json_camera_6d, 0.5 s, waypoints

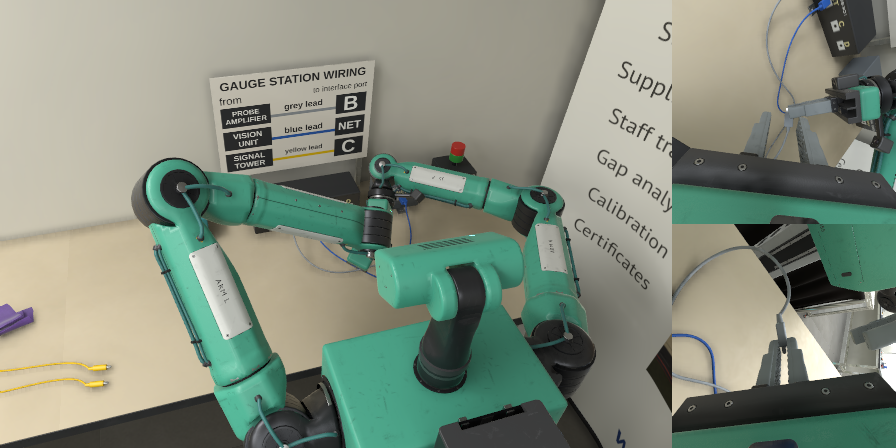R 97 71 1338, -10 97 -24, -21 -25 -94, 9. L 67 60 1240, 0 23 97, 47 -86 20, 32. Base. Camera 1927, 3 -74 -67
{"right": {"position": [0.097, 0.071, 1.338], "rotation": [0.971, 0.046, -0.233, -0.214, -0.252, -0.944], "gripper": 0.009}, "left": {"position": [0.067, 0.060, 1.240], "rotation": [-0.884, -0.455, 0.107, 0.468, -0.861, 0.201], "gripper": 0.032}, "base": [0.000, 0.000, 0.000]}

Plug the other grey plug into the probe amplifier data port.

{"right": {"position": [0.095, 0.066, 1.340], "rotation": [0.969, 0.054, -0.243, -0.218, -0.283, -0.934], "gripper": 0.000}, "left": {"position": [0.116, 0.076, 1.281], "rotation": [-0.919, -0.387, 0.078, 0.395, -0.901, 0.180], "gripper": 0.032}, "base": [0.000, 0.000, 0.000]}
